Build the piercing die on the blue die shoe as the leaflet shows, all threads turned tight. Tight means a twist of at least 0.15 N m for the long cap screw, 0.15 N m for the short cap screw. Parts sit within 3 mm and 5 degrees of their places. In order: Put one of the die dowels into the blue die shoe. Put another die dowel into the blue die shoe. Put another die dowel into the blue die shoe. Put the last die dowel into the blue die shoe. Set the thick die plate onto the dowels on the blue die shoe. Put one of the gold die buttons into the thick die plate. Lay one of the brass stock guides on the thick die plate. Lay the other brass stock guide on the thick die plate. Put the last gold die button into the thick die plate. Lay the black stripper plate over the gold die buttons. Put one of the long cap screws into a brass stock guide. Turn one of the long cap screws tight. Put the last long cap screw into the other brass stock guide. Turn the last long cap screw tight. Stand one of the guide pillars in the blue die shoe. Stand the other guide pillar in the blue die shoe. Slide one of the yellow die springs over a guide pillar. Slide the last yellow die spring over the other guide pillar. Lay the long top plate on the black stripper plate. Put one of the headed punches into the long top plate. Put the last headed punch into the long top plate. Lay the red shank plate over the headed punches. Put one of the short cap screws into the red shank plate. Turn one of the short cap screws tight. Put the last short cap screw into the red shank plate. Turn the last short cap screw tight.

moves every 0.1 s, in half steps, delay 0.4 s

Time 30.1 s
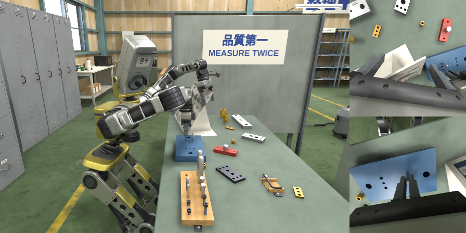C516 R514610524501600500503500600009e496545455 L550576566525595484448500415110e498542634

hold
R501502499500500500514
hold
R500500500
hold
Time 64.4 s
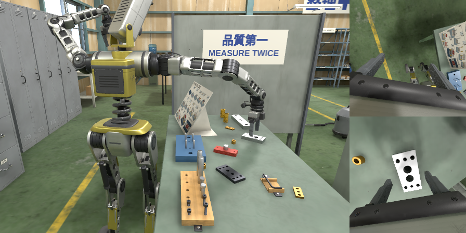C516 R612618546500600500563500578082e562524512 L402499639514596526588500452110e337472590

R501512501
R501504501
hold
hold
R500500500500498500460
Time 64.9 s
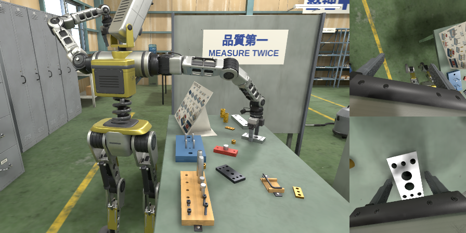C516 R612625546500600500563500578082e563524519 L402499639514596526588500452110e337472590

R500500500500498500460
R500500500500500500460
R500500500500500500490
R500498500500500500490
R500494500500500500490
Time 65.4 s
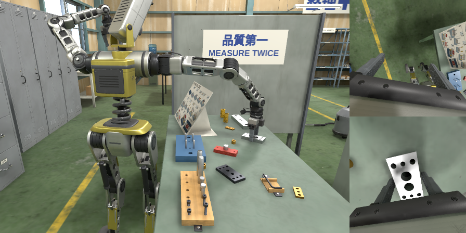C516 R612625546500600500562500578058e564524519 L402499639514596526588500452110e337472590

R500488500
R500480500
R500470503
R499462501 L497500500
R501452501e493492467
R500448500e493490473 Le499496499
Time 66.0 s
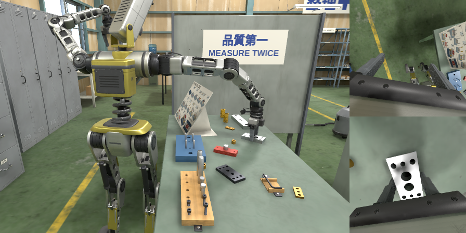C516 R612624546500600500562500578058e563524517 L402499639514596525588500452110e337473590

R500452500
R500460500
R499466501
R499478499
hold
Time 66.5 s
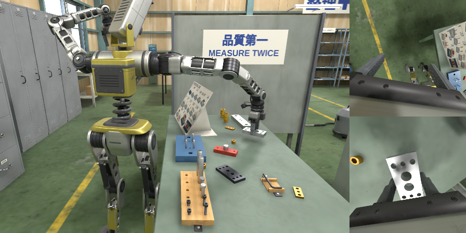C516 R612613546500600500562500578058e561522509 L402499639514596526588500452110e336472590

R500494500
hold
R499494501
hold
B497500504
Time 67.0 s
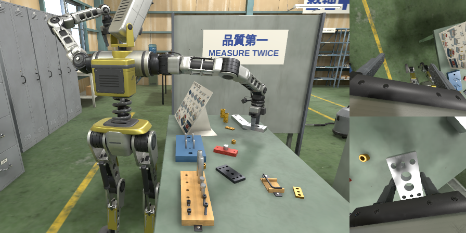C516 R613608546500600500562500578058e560522507 L402499639514596526588500452110e336472590

B487500517
B473499535
R497492500 L493498493 B460498550
B452498559
R498494501 B450498563
B453497560
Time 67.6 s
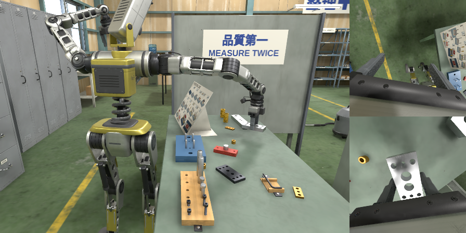C516 R611609550500600500558500581058e560522508 L396499632512596526590500456110e333472579

B460497552
B470498538
R502494499 B484500521
B495500502
R500496500 L499502507 B495500485
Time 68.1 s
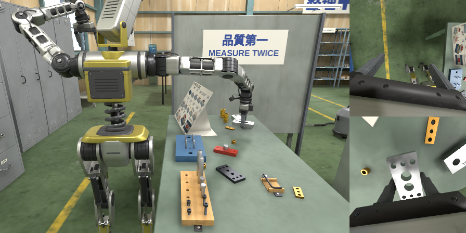C516 R599608564500600500539500592058e560522512 L372498595507596529597500477110e322472530

B488500470
R502494492 B479501457
R501492490 L501498493 B472502446
B468502437
R499494498 B466502431
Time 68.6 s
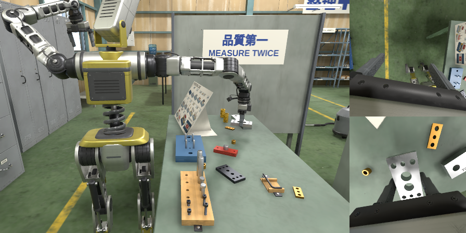C516 R601609556500600500539500592058e561522504 L373499590507596528597500477110e323472525

R502494499500502500500 B465502429
B466502431
B468502435
B472502442
R497494503 B477501453
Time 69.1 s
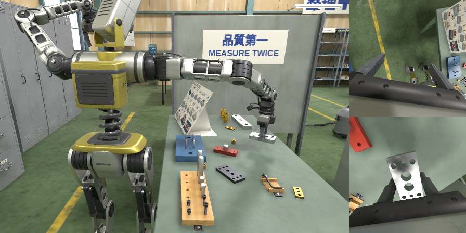C516 R610609495500600500561500579058e559522455 L398499583513596526589500454110e333472533

B484500466
R499494504 B491500480
R501494506
R500492507500498500500 L495502504
hold
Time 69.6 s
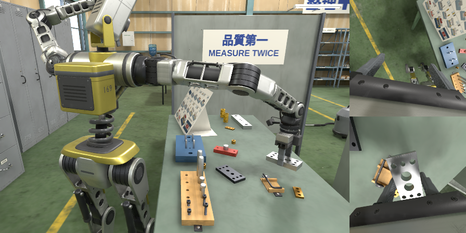C516 R606609445500600500576500565058e548522416 L416498573518596523578500437110e343472538

hold
hold
R482486512500504500500
R465480527500508500500
R453472538500512500500
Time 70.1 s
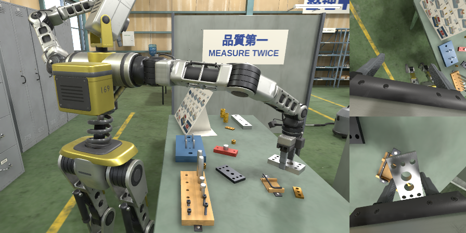C516 R606608443500600500576500565058e547522414 L417499574519596522577500436110e343472538

R444470544500514500500
R434470554500516500500
R426470559500518500500e487500484
R421472563502518501500e492502487
R418478563502518501500e498500496
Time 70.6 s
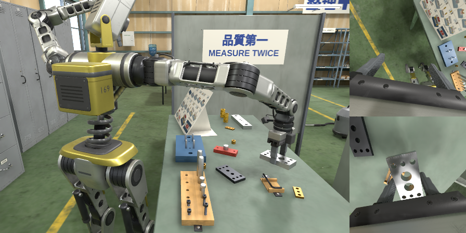C516 R596604450500600500581500558058e544521409 L417499573519596522577500436110e343472538

R418486563500520500500e504498505
R420490564500520500500e512500515
R417494565502518501500e516500523
R417494565502518501500e519502530
R417494565500520500500e525504541
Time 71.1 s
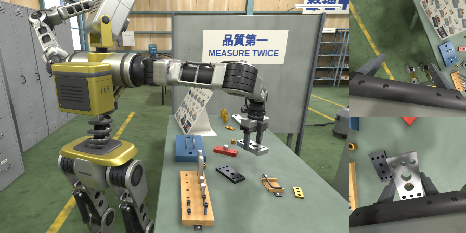C516 R573599469501600500591500541058e543520407 L417499573519596522577500436110e343472538

R418494563500520500500
R418496563500520500500
R418498563502520501500
R418500563502518501500
R422502561499518502500
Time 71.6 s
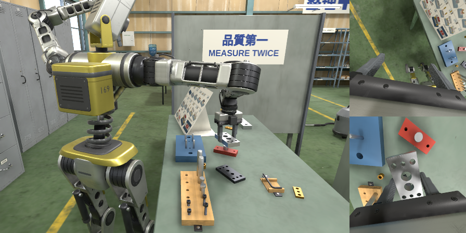C516 R553599485501600500597499526058e549521417 L417499573519596522577500436110e343472538

R430502557500516500500
R437502549502514501500e513502581
R447502539502512501500
R458500534500512500500
R466500525500508500500
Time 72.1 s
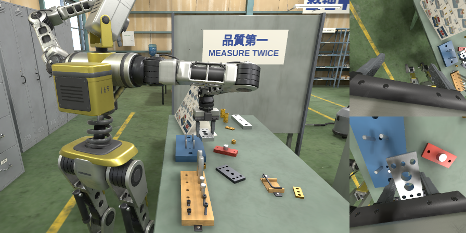C516 R532601503500600500600500509058e556523439 L417499574519596522577500436110e343472538

R473498522500506500500
R479498517500506500500
R482496512
R491496506
hold
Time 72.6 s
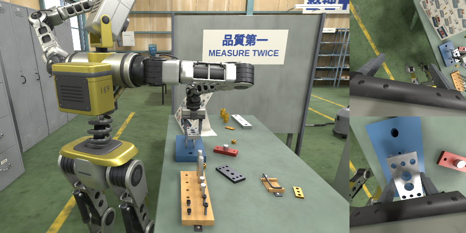C516 R520602511500600500600500499058e558524454 L417499574519596522577500436110e343472538

hold
hold
hold
hold
R499494502
hold
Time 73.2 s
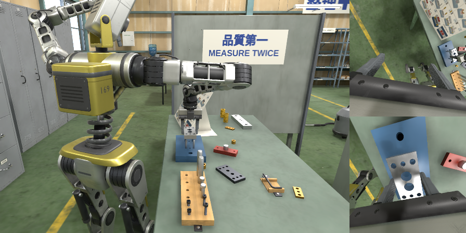C516 R518603513500600500600500498058e557524457 L417499574519596522577500436110e343472538

hold
R500494500
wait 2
R500498500
R502504501
R500506500
R500506500
R500506500
R499506502
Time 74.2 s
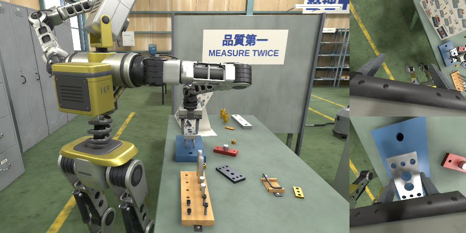C516 R518604513500600500600500498058e557525458 L417499574519596522577500436110e343472538

R497506501
R498506499
R501504498
R500504500
R500506500
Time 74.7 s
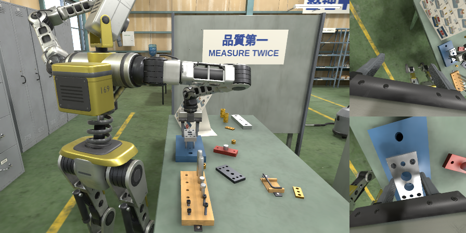C516 R518607514500600500600500498058e557526459 L417499574519596522577500436110e343472538

R500506500
R498506499
R498506499
R500506500
R500506500
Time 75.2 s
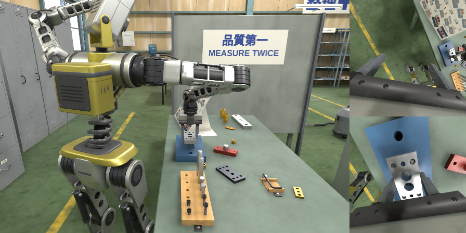C516 R519610513500600500600500498058e557527459 L417499574519596522577500436110e343472538

R500506500
R500504500
R499504502
R499506502
R498506499
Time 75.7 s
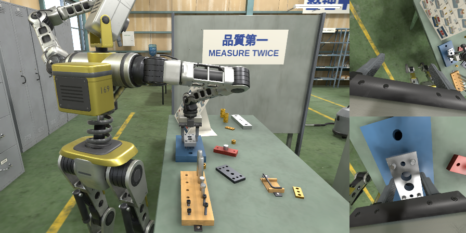C516 R519613513500600500600500498058e557528460 L417499574519596522577500436110e343472538

R500506500
R500506500
R500504500
R498502499
hold
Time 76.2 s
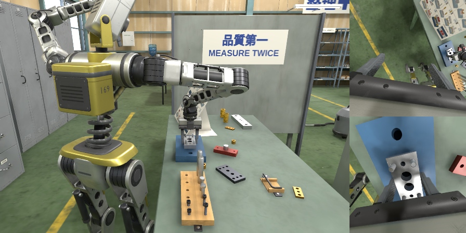C516 R518617513500600500600500498058e556530461 L417499574519596522577500436110e343472538

hold
R500506500502500501516
R500502500
R500484500
R498462499
R501444498e503472488
R506438499498500499468
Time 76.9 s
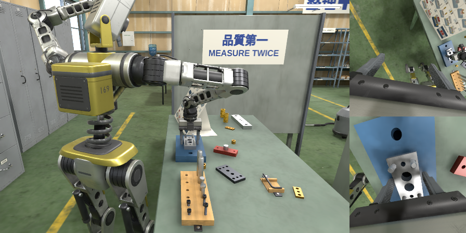C516 R518617514500600500600500498074e556530461 L416499573519596522577500436110e343472538

R524460507
R546488514
R566500521
R578500524
R587500528
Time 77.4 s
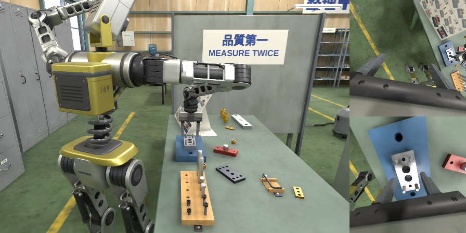C516 R521605514500600500600500498042e557524457 L416499573519596522577500436110e343472538

R593500530500502500500
R595500531
R595502531
R592510529
R589516529
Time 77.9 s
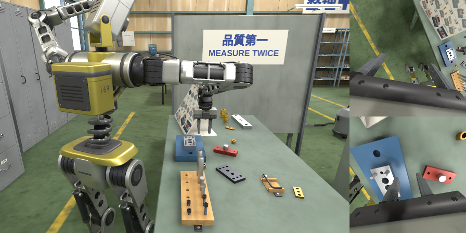C516 R545605522500600500600500497042e557524455 L417499573519596522577500436110e343472538

R579520527
R569526523
R558528518
R546526514
R535522512
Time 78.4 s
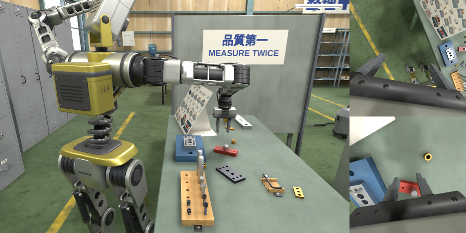C516 R567608529499600500600501497042e557526462 L417499573519596522577500436110e343472538

R528518509
R517510504
hold
hold
R502512501
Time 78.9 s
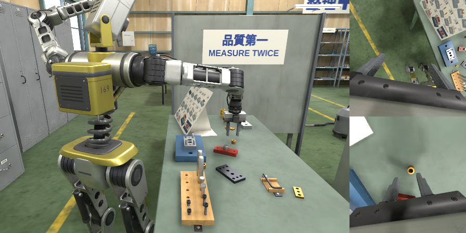C516 R579614532500600500600500497042e554531471 L417499573519596522577500436110e343472538

R502524504
R501526503
R501522503e495506511
R502518501e495500511
R502514501e496502507
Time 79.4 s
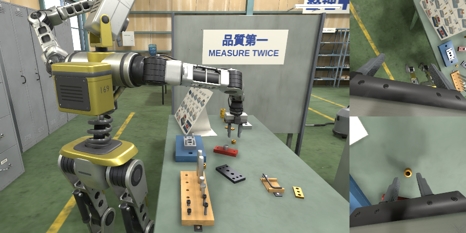C516 R580617533500600500600500497042e553533473 L417499573519596522577500436110e343472538

Re498504503
R499502502
hold
hold
R501500498500500500460
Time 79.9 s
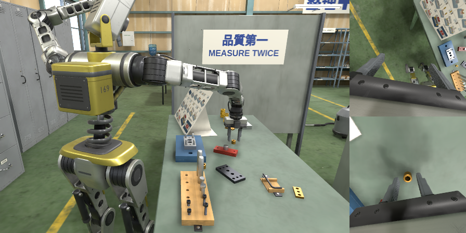C516 R580622533500600500600500497042e552534475 L417499573519596522577500436110e343472538

R501500498500500500460
R500500500500500500467
hold
hold
R500496500
R500490500
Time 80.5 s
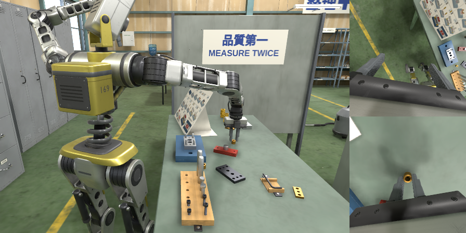C516 R580622533500600500600500497021e552534475 L417499573519596522577500436110e343472538

R500482500
R498476499
R483466493
R466458486
R450450481
R439446476
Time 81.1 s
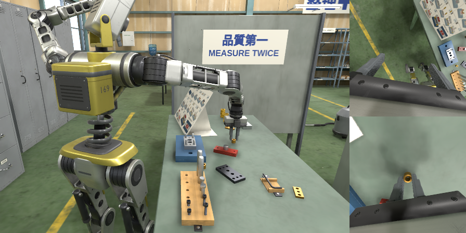C516 R580619533500600500600500497021e553532474 L417499573519596522577500436110e343472538

R425450471
R415460469
R408474464
R404486464
R402496463
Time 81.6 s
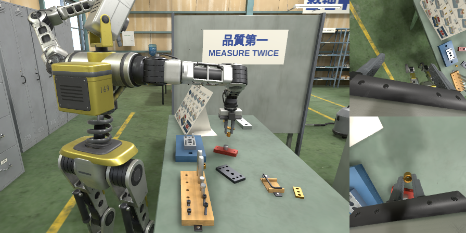C516 R568606528501600501600499497021e557524460 L417499573519596522577500436110e343472538

R405502465
R414508466
R422510469
R435510475
R446510480
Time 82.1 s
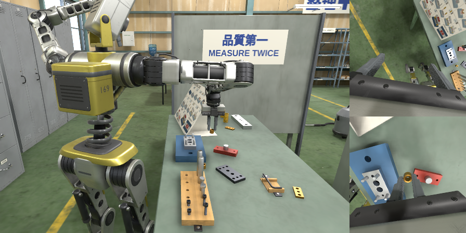C516 R542601519501600500600499497021e558523452 L417499573519596522577500436110e343472538

R458508484
R467508488e500498510
R474506492
R480504494
R489502495
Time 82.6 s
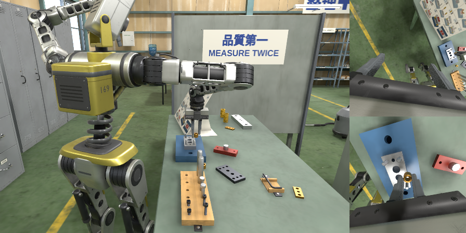C516 R523604511500600500600500497021e557525453 L417499573519596522577500436110e343472538

hold
hold
hold
R500504500
R500510500
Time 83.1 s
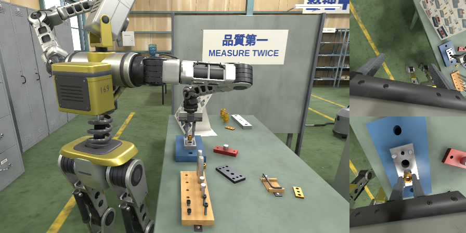C516 R518605510500600500600500497021e557525455 L417499573519596522577500436110e343472538

R502512501
R502512501
R500512500
R500510500503500499500
R500510500
R500510500
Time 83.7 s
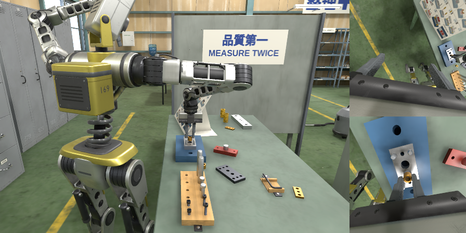C516 R519607510500600500600500497021e557525455 L417499573519596522577500436110e343472538

R500512500
R500512500
R500512500
R500508500
R500504500
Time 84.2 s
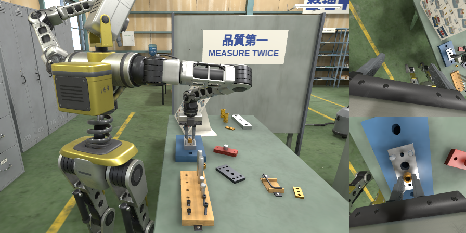C516 R518610510500600501600500497021e557527456 L417499573519596522577500436110e343472538

hold
hold
R500500500500500500514
hold
hold
R500488500
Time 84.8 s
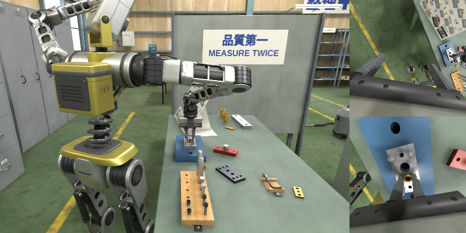C516 R518612510500600501600500497021e557527456 L417499573519596522577500436110e343472538

R502474501
R522476503
R547490505500500500540
R568500507500496500540
R581502509500490500533
